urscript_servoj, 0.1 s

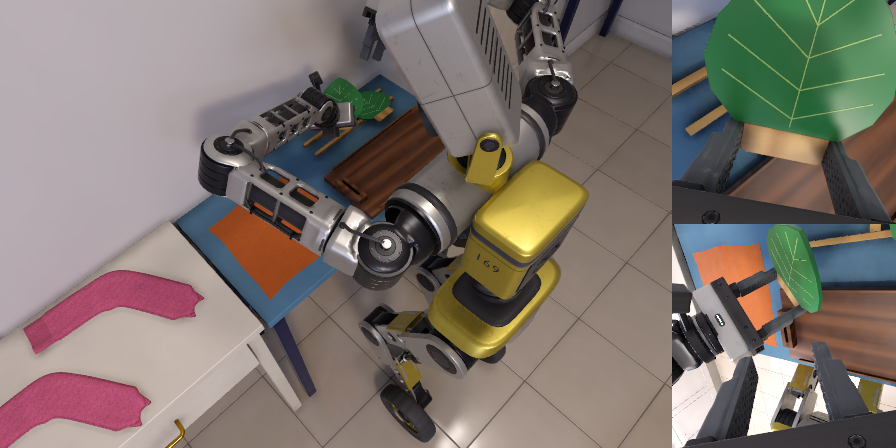R joints 93 53 -73 94 -59 87 -139, 448 -167 1060, -5 57 -82, 7 -81 -58, 43. L joints 103 18 -114 100 89 -35 38, 459 -66 901, 23 -51 -83, -75 -64 19, 59. Torso joints 364. Base. Camera -206 489 1796, 43 -32 -84, -69 -72 -8
servoj([1.6209, 0.9323, -1.2667, 1.6398, -1.0312, 1.5235, -2.4295]) # right
rq_move(155) # right
servoj([1.8048, 0.3208, -1.9949, 1.7453, 1.5565, -0.6171, 0.6559]) # left
rq_move(118) # left
set_torso([0.364])
set_base([0.000, 0.000, 0.0000])

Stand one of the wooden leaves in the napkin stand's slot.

servoj([1.6225, 0.9222, -1.2657, 1.6480, -1.0338, 1.5158, -2.4127]) # right
servoj([1.7801, 0.3930, -1.9685, 1.7894, 1.5588, -0.5546, 0.4850]) # left
rq_move(141) # left
set_base([0.000, 0.000, 0.0002])
